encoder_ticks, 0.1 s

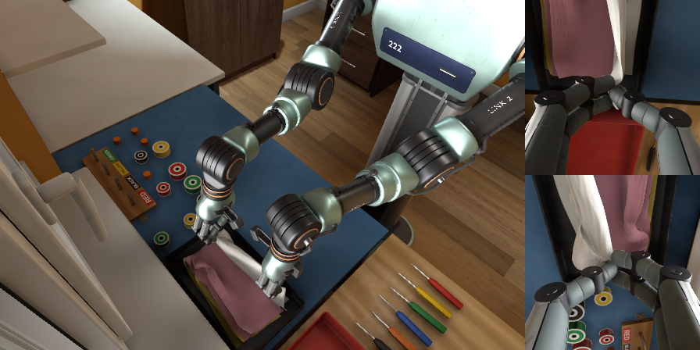R joints 49 -15 49 -11 -89 10, 672 -98 113, 15 0 -99, 99 0 15, 0, tips 0 -4 142, 12 7 145, -12 6 144. L joints 49 -16 48 -11 -97 11, 646 88 120, 3 0 -100, -100 0 -3, 0, tips 0 6 143, 12 -6 144, -12 -7 144. Torso joints 705. Base. Camera 898 258 837, -46 -44 -77, -73 68 5
2601,1882,2601,1923,1030,2157,0,0,-4,142,12,7,145,-12,6,144,2611,1870,2600,1928,947,2169,0,0,6,143,12,-6,144,-12,-7,144,705,0,0,2048

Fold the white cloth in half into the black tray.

2600,1882,2608,1925,1014,2155,0,0,18,128,12,-12,135,-12,-12,135,2595,1866,2630,1924,919,2165,0,0,-18,127,12,12,135,-12,11,134,705,0,0,2048
